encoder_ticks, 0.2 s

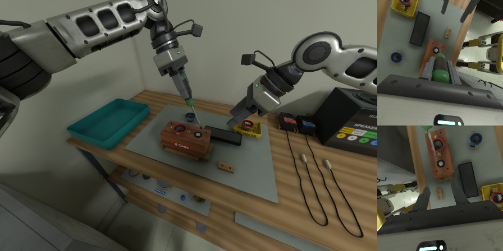R joints 95 56 -79 113 104 -72 -12, 435 -132 1068, 18 48 -86, 94 -35 0, 52. L joints 104 18 -84 67 -61 92 -50, 491 11 1122, -15 -38 -91, -97 25 5, 29. Torso joints 412. Base. Head 0 40. Camera 125 1 1294, 77 1 -64, 1 -100 0
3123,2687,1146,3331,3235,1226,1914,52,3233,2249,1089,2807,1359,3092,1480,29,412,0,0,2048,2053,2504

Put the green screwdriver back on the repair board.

3100,2711,1182,3347,3259,1305,1904,52,3217,2291,1078,2816,1443,3044,1717,0,412,0,0,2048,2053,2504
